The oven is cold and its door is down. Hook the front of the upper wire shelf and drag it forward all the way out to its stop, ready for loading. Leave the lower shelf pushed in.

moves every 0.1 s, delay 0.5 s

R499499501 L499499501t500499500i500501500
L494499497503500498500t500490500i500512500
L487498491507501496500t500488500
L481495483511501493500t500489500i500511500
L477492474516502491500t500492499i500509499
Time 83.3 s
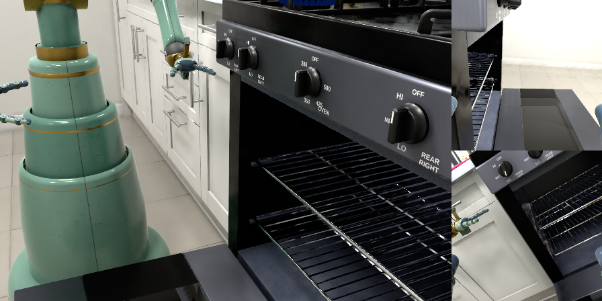C523 R408556432592507538532543416083t500451596i500549597e363505456 L476560505532507405405496468083t500550596i500451597e446503574

L479489466520502489500t500494500i500504500
L484485459521502488500i500504500
L491482455522503488500t500500501i500510500
L498481453522503487500t500486499i500529494
L505480453522502488500t500499500i500500499
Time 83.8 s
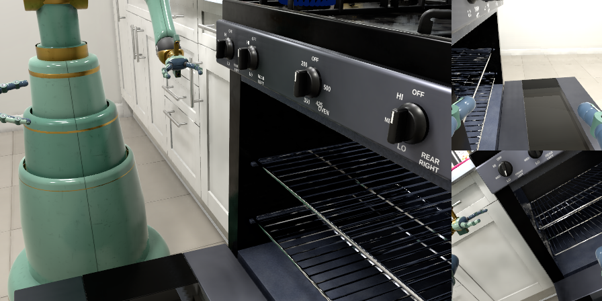C523 R408556432592507539532544416083t500451596i500549597e363505457 L470559499532517407405508469063t500537597i500463597e442503575

L510479454521502489500i500492500e495522454
L513479455520502489500
L516479456519502490500
R500499501 L518479456519502490500
L520479457519502490500
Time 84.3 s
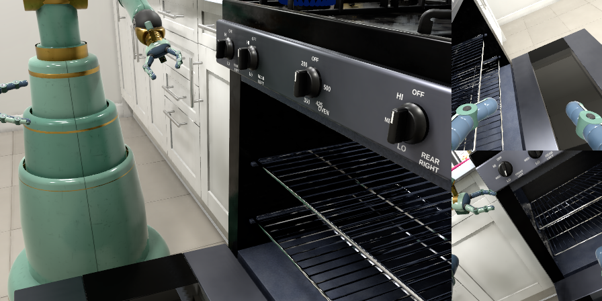C523 R408556432592507538532544416083t500451596i500549597e363505457 L464551475535546418410540484033t500527597i500482595e427508567

L522479459519502490500
L524479460518502490500
L523480462518502490500
L522482466517501490500
L519485473514501492500
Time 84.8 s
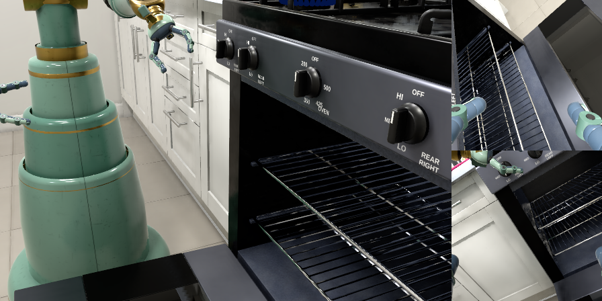C523 R408556432592507538532544416083t500450596i500549597e363505456 L473539450544565438420560506052t500532597i500469597e429518538

L514488481511501494500
L509492489506501496500
hold
L501499501500500500500
hold
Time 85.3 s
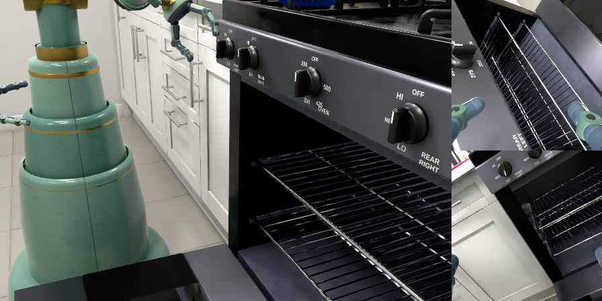C523 R408556432592507538532544416083t500450596i500549597e363505456 L486529429556573460433568531052t500532597i500469596e442514507

L500499501500500500500
hold
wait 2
L499499502
hold
hold
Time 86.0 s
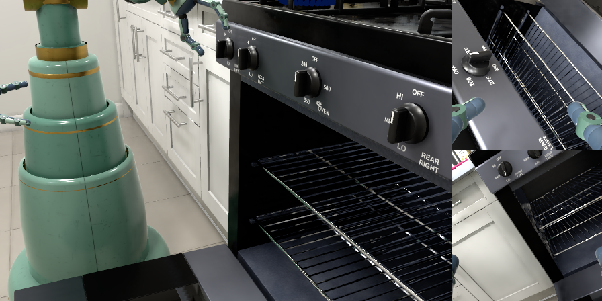C523 R408556432592507538532544416083t500450596i500549597e363504456 L489527424559573466437568537052t500532597i500469596e447510499

hold
R500499502e500502501 L500500501
R500502502e499507503 L500504501e502503498
R500507502e499513504 L500508501e500508498
R500511501e499518504 L500512501e498513497
R500515501e500522505 L500516501e498517497
R499519501e501522501 L500519501e498520497
R500522501e503517492 L500522501e497521497
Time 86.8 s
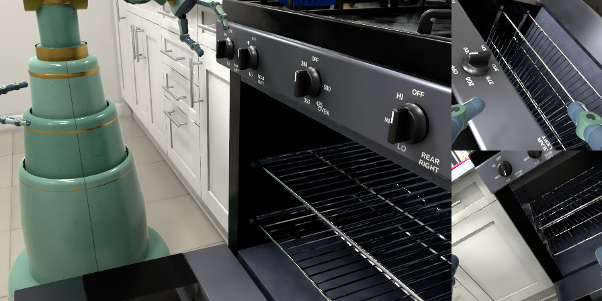C523 R408556432592507538532544416083t500450596i500549597e363505456 L489527425559573465437568537052t500532597i500469596e446510499

R500525501e504512486 L499526501e497522498
R499524502e502517492 L499525501e498522498
R499522502e500523500 L500522501e498522498
R500519501e499528507 L500520502500500500500e498521497
R500519501e499528508 L500519501e499521497
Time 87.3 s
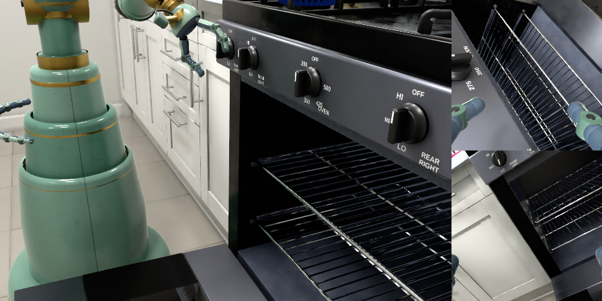C523 R408566432592507539532544416083t500450596i500549597e363515459 L489537425559573465437568537052t500532597i500469596e445518498

R500519502e500527506 L500520501e499521497
R500518502e499527508 L500519501e499521497
R500519502e500525504 L500519501e499521498
R500519502e500525504 L500519501e499521497
R500519501e500524503 L500520501e499521497
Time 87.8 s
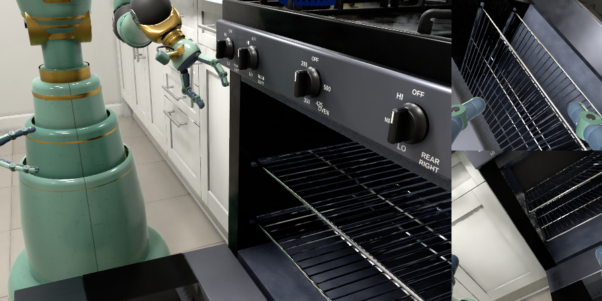C523 R408579432592507539532543416083t500450596i500549597e363527457 L489550425559573466437568537052t500532597i500469596e444531498

R500518501e500524503 L500519501e499521498
R500519501e501523501 L500520501e499521498
R500519501e501523502 L500519501e499521497
R500519501e500523502 L500520501e499521497
R500518501e500523503 L500519501e499521497
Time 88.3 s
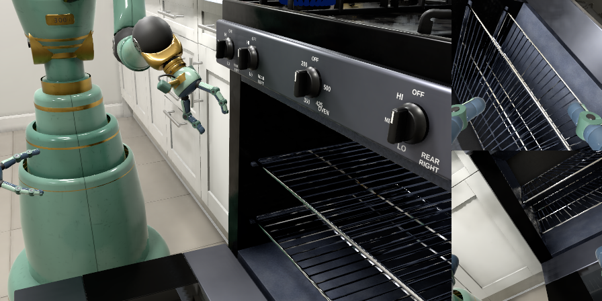C523 R408591432592507539532544416083t500450596i500549597e363542461 L489562425559573466437568537052t500532597i500469596e443543497

R500518501e501523502 L499519501e499521497
R500519501e501522501 L500519501e499521497
R500519501e500522501 L500519501e499521497
R500519501e500523502 L500519501e499521497
R500519501e501523501 L500519501e499521497
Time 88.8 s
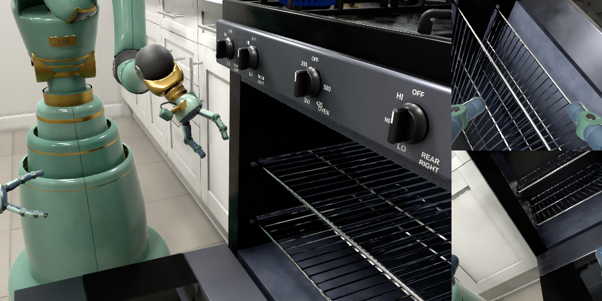C523 R408602432592507539532544416083t500450596i500549597e363555463 L489573425559573466437568537052t500532597i500469596e442556497

R500519501e501522501 L500519501e499521497
R500519501e500522500 L500519501e498521497
R500518501e500522501 L500519501e498521497
R499518500e501522501 L500519500e498520497
R500517500e501522502 L500517500e498520496
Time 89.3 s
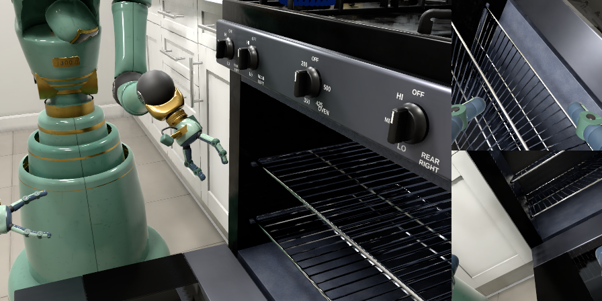C523 R408613432592507539532544416083t500450596i500549597e363569464 L489584425559573466437568537052t500532597i500469596e441568496

R500514501e500523505 L500513501e498520495
R500510501e499521506 L500510501e497517495
R500506500e500512502 L500506501e497510496
Le498503498
hold
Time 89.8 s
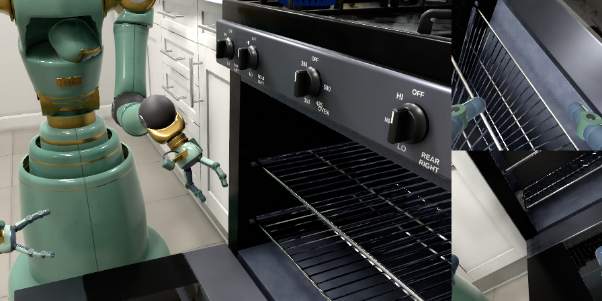C523 R408624432592507538532543416083t500450596i500549597e363581466 L489595425559573466437568537052t500532597i500469596e439580495

hold
hold
hold
hold
hold
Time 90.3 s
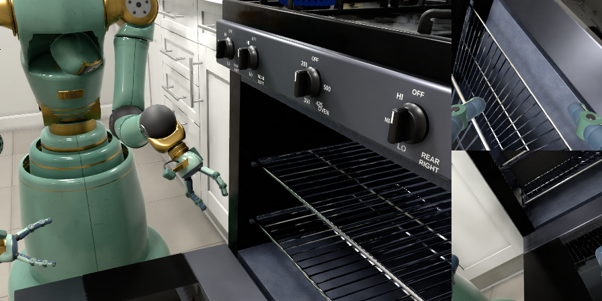C523 R408628432592507539532543416083t500450596i500549597e363590468 L489599425559573466437568537052t500532597i500469596e437587493

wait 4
L509501503499498499500t500495499i500505500e510501501
L520503506499495499500e520501503
L530504509499492499500t500496500i500505500e522499500
L537505510499490498500t500497500i500504500e520498497
L541507510499488497500t500491499i500514498
L544507511499487497500t500499500i500502500
L545507511499487498500t500501500i500499500
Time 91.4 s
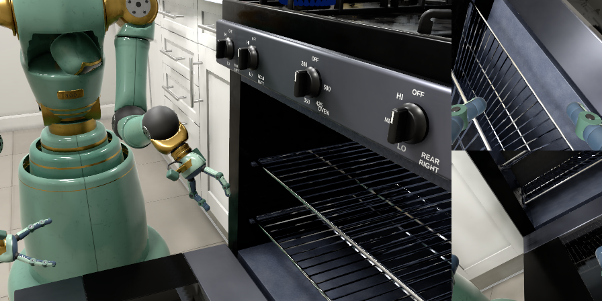C523 R408628432592507539532543416083t500450596i500549597e363590468 L492600425560572467437569535048t500529596i500471596e439587494

L543507509499488498500
L539506508499490497500
L534506507499492498500
L528505506
L523503504500499500500
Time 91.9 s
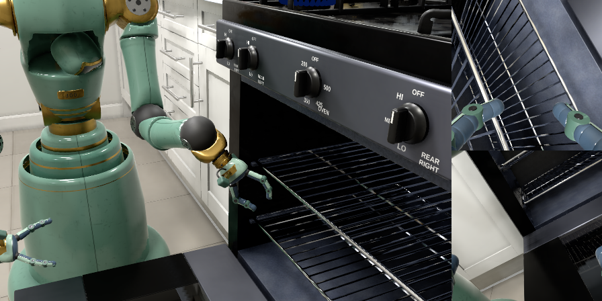C523 R408628432592507539532543416083t500450596i500549597e363590468 L514603431569569480434572520032t500523596i500480596e450586493

L517502503
L512501503
L506500502
hold
hold
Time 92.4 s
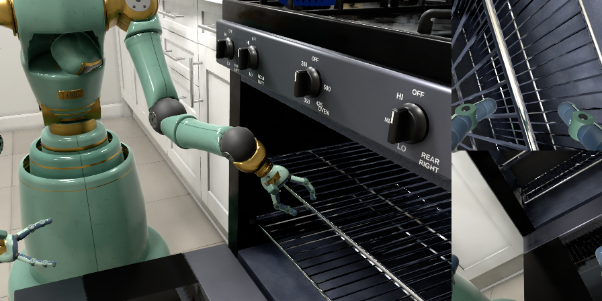C523 R408628432592507539532543416083t500450596i500549597e363590468 L534607434573567489433574510038t500525596i500476596e462581489

L501499501t500495500i500505500
L502499502
L502499502t500495500
L502499502t500495500i500504500
Lt500496500i500504500
L500499501t500495500i500504500
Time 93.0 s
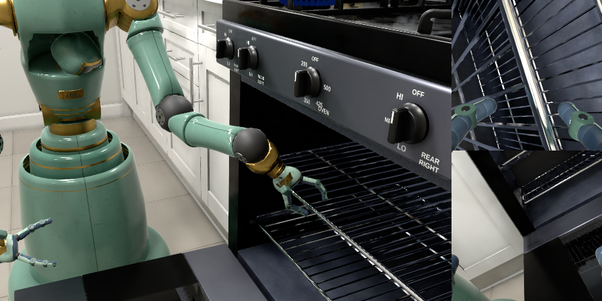C523 R408628432592507539532543416083t500450596i500549597e363590468 L538608435573567489433574510038t500525596i500476596e466579488

L500499501t500499500i500504500
Lt500501500i500504500
Li500504500
Li500504500
Li500504500
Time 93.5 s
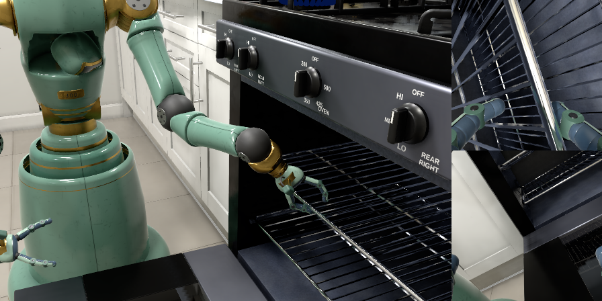C523 R408628432592507539532543416083t500450596i500549597e363590468 L540608436573567489433574510025t500518596i500482596e467579488

Li500504500
L500499501t500487496i500517492
Lt500474487i500532476
Lt500468478i500538460
Lt500471480i500538460
Lt500474483i500538460
Lt500475484i500538462
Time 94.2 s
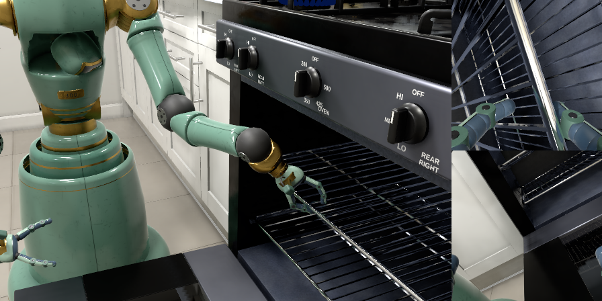C523 R408628432592507539532543416083t500450596i500549597e363590468 L540608436573567489434574510020t500519596i500488597e467579488

hold
L498499501
L495498499
L489498497
L481498493
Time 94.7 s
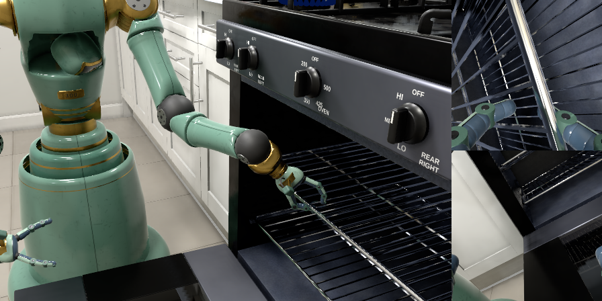C523 R408628432592507539532544416083t500450596i500549597e363590468 L540608436575565489435576510013t500512594i500488596e467579489

L475498490
L468498487
L462498484
L458498482
L457498482t500476485i500538461
L457498482
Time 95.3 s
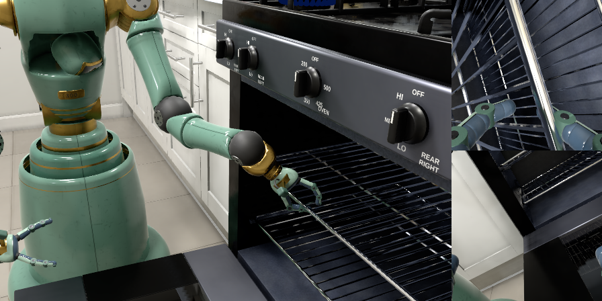C523 R408628432592507539532544416083t500450596i500549597e363590468 L536608434575565489436576509013t500512594i500488596e464580488

L456498481
L456498481
L456498481e484493489
L456498481e490493489
L457498482e494492489
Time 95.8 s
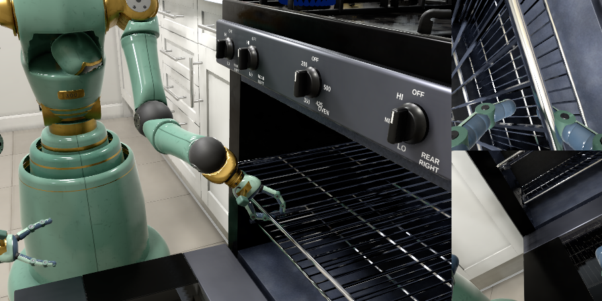C523 R408628432592507539532544416083t500450596i500549597e363590468 L517608426575565489436576509012t500512594i500488596e453582485

L462498484e495492488
L467498486e496491488
L473498489e499491489
L479498492e500492490
L484498494e500493492
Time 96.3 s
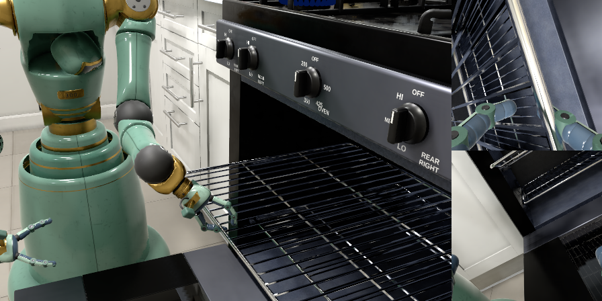C523 R408628432592507539532543416083t500450596i500549597e363590468 L494608416575565489436576509012t500512594i500488596e443580481

L487498495e500494492
L490498496
L491498497
hold
Lt500478486i500538460
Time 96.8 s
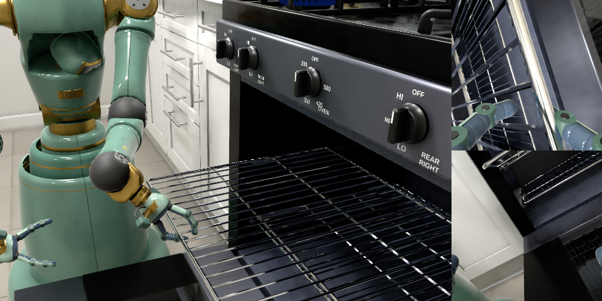C523 R408628432592507539532543416083t500450596i500549597e363590468 L479608409575565489436576509012t500512594i500488596e441577477

R500499500
hold
Lt500483490i500534473
L493497497t500494497i500515494
L492497497t500501500i500499500
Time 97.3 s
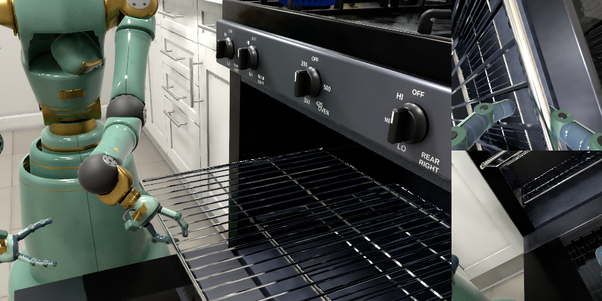C523 R408628432592507539532543416083t500450596i500549597e363590468 L475608408575565489436576509012t500511594i500488596e441576475

L493498498t500503500i500496500
L494498498500500502500t500504500i500493501
R500499501 L493498498500501501500t500519501i500481501e503496495
R500499501 L490498498t500529502i500472501e503497496
L485496497500503500500t500531502i500469501e500497496
L478491495500505500500e497498498
L474484499500507500500t500510499i500489499e493501502
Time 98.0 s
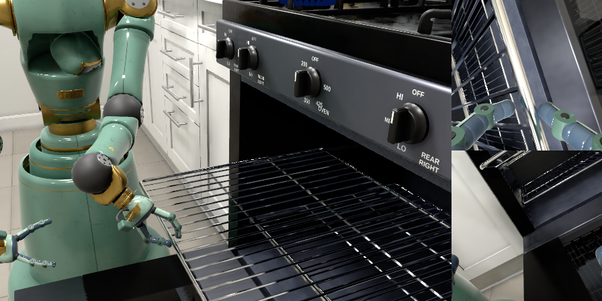C523 R408628432592507538532544416083t500450596i500549597e363590468 L472608406574567489434575510015t500513594i500487595e440575474

L473477504500508500500e491506507
L477471510500508500500
L482468515500507500500
L487470518500506500500
L491475517500504500500
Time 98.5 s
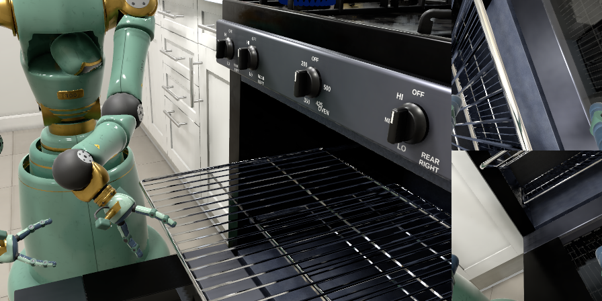C523 R408628432592507539532544416083t500450596i500549597e363590468 L464605404573567485435575514083t500548597i500452597e440574473

L494482513500503500500
L496487509500502500500
L498492506
hold
hold
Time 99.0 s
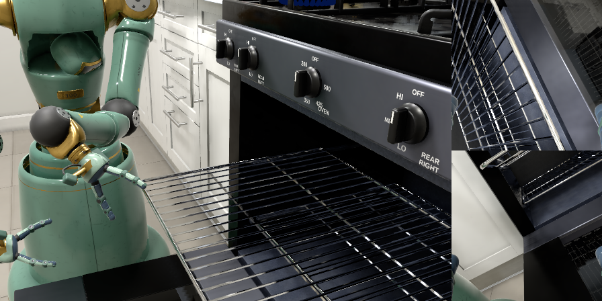C523 R408628432592507539532543416083t500450596i500549597e363590468 L453590410570567475437574523083t500550596i500451597e436579480

hold
hold
hold
hold
hold
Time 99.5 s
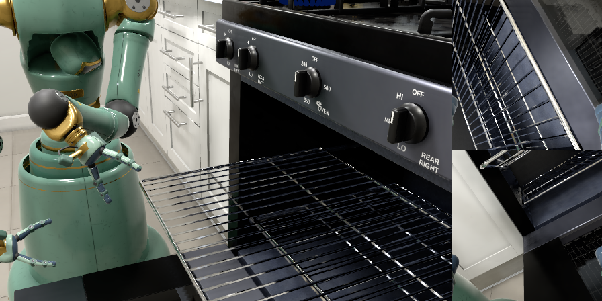C523 R408628432592507539532544416083t500450596i500549597e363590468 L451585413569567473438574524083t500550596i500451597e436580482

hold
hold
hold
hold
hold
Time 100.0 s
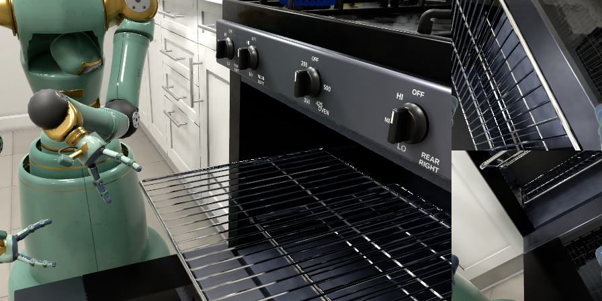C523 R408628432592507539532543416083t500450596i500549597e363590468 L451585413569567473438574524083t500550596i500451597e436580482

hold
hold
hold
hold
hold
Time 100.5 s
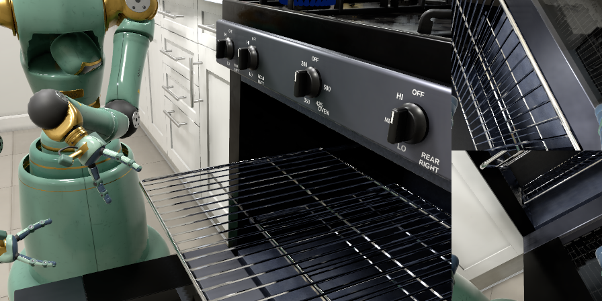C523 R408628432592507539532543416083t500450596i500549597e363590468 L451585413569567473438574524083t500550596i500451597e436580482

done
